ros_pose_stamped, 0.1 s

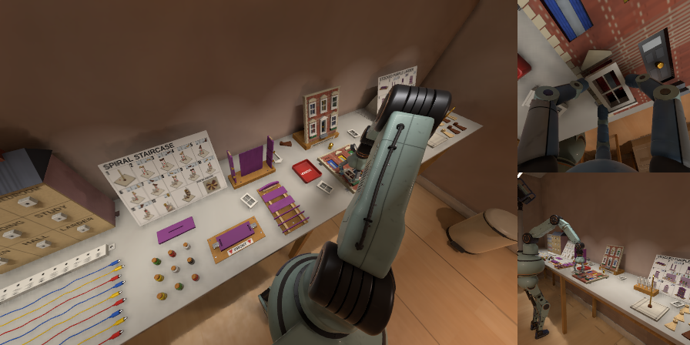R 287 -499 49, -1 -2 -100, -87 -50 2, 55, tips 0 -33 147, 38 21 147, -27 14 146. Base. Camera 35 173 745, 55 -31 -78, -49 -87 0
pose: {position: {x: 0.2874, y: -0.4993, z: 0.0488}, orientation: {x: 0.866, y: -0.500, z: 0.000, w: 0.011}}
gripper: {position: 0.0551}
thumb: {thumb_x: 0.0000, thumb_y: -0.0330, thumb_z: 0.1473}
index: {index_x: 0.0382, index_y: 0.0208, index_z: 0.1469}
middle: {middle_x: -0.0270, middle_y: 0.0137, middle_z: 0.1461}
base: {forward: 0.0000, left: 0.0000, turn_left: 0.000}

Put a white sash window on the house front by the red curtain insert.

pose: {position: {x: 0.2912, y: -0.4991, z: 0.0468}, orientation: {x: 0.866, y: -0.500, z: 0.009, w: 0.007}}
gripper: {position: 0.0404}
thumb: {thumb_x: 0.0000, thumb_y: -0.0302, thumb_z: 0.1468}
index: {index_x: 0.0292, index_y: 0.0155, index_z: 0.1451}
middle: {middle_x: -0.0237, middle_y: 0.0140, middle_z: 0.1451}
base: {forward: -0.0001, left: -0.0002, turn_left: 0.000}
